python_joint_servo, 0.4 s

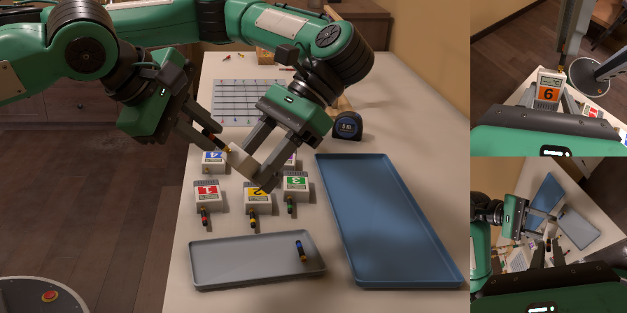R joints 91 -14 -71 57 -88 62 48, 614 345 235, 7 70 -71, 38 -67 -63, 16. L joints 103 61 -102 71 141 -89 93, 633 405 177, -8 -71 -70, -99 11 0, 49. Torso joints 512. Camera 1109 35 506, -72 52 -46, 58 81 0
right.servo_j([1.590, -0.252, -1.240, 0.988, -1.542, 1.085, 0.837])
right.gripper.move(0.016)
left.servo_j([1.794, 1.062, -1.775, 1.235, 2.463, -1.554, 1.626])
left.gripper.move(0.049)
torso.move(0.512)

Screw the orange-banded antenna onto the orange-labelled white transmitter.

right.servo_j([1.589, -0.248, -1.241, 0.997, -1.550, 1.082, -0.116])
left.gripper.move(0.039)
